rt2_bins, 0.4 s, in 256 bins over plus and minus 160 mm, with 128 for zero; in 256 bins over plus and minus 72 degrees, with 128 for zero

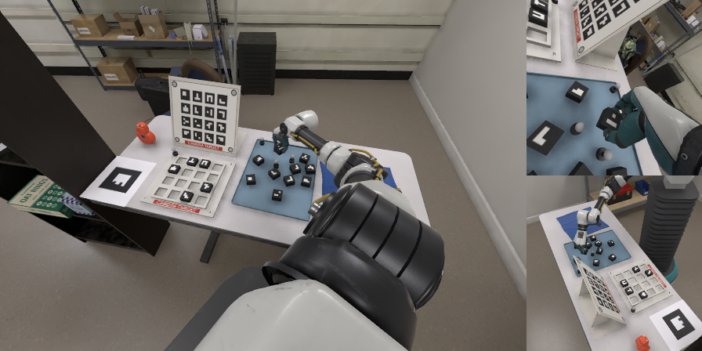R 420 -638 78, 0 0 -100, 98 -21 0, 21, tips 15 22 124, 15 71 125, 6 44 69, -9 40 61, -21 40 55. Base. Head -50 51. Camera 42 -65 732, 40 -48 -78, -77 -64 0

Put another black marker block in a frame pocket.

0 166 188 135 128 127 144 239 128 128 128 128 128 128 128 128 124 128 129 125 127 128 126 128 128 128 128 128
